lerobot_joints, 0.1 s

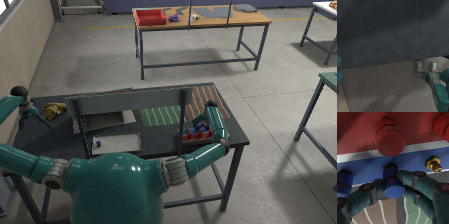R joints 58 62 -31 64 80 -79 -91, 604 -421 81, 31 20 -93, -17 97 15, 15, tips 0 -18 145, 12 13 146, -12 16 147. L joints 12 111 9 100 -69 91 -74, 373 485 266, 13 0 -99, 0 -100 0, 126, tips 0 75 145, 12 -74 147, -12 -74 147. Torso joints 481. Base. Camera -686 -185 1214, 78 -2 -62, -1 -100 3
{"right_j1.pos": 58.5, "right_j2.pos": 61.9, "right_j3.pos": -31.5, "right_j4.pos": 64.3, "right_j5.pos": 79.5, "right_j6.pos": -79.5, "right_j7.pos": -91.4, "right_grip.pos": 12, "right_thumb_x.pos": 0.0, "right_thumb_y.pos": -17.5, "right_thumb_z.pos": 144.6, "right_index_x.pos": 11.5, "right_index_y.pos": 13.0, "right_index_z.pos": 145.7, "right_middle_x.pos": -11.5, "right_middle_y.pos": 16.2, "right_middle_z.pos": 146.5, "left_j1.pos": 12.0, "left_j2.pos": 111.0, "left_j3.pos": 9.3, "left_j4.pos": 99.7, "left_j5.pos": -69.1, "left_j6.pos": 90.9, "left_j7.pos": -73.8, "left_grip.pos": 100, "left_thumb_x.pos": 0.0, "left_thumb_y.pos": 75.1, "left_thumb_z.pos": 145.5, "left_index_x.pos": 11.5, "left_index_y.pos": -74.1, "left_index_z.pos": 146.5, "left_middle_x.pos": -11.5, "left_middle_y.pos": -74.1, "left_middle_z.pos": 146.5, "t1.pos": 480.5, "forward.pos": 0.0, "left.pos": 0.0, "turn_left.pos": 0.0}

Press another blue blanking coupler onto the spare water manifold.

{"right_j1.pos": 58.4, "right_j2.pos": 61.9, "right_j3.pos": -31.5, "right_j4.pos": 64.3, "right_j5.pos": 79.5, "right_j6.pos": -79.3, "right_j7.pos": -91.4, "right_grip.pos": 0, "right_thumb_x.pos": 0.0, "right_thumb_y.pos": 0.0, "right_thumb_z.pos": 137.3, "right_index_x.pos": 11.5, "right_index_y.pos": 1.8, "right_index_z.pos": 141.5, "right_middle_x.pos": -11.5, "right_middle_y.pos": -2.8, "right_middle_z.pos": 138.5, "left_j1.pos": 12.0, "left_j2.pos": 111.0, "left_j3.pos": 9.3, "left_j4.pos": 99.7, "left_j5.pos": -69.1, "left_j6.pos": 90.9, "left_j7.pos": -73.8, "left_grip.pos": 100, "left_thumb_x.pos": 0.0, "left_thumb_y.pos": 75.1, "left_thumb_z.pos": 145.5, "left_index_x.pos": 11.5, "left_index_y.pos": -74.1, "left_index_z.pos": 146.5, "left_middle_x.pos": -11.5, "left_middle_y.pos": -74.1, "left_middle_z.pos": 146.5, "t1.pos": 480.5, "forward.pos": 0.0, "left.pos": 0.0, "turn_left.pos": 0.0}
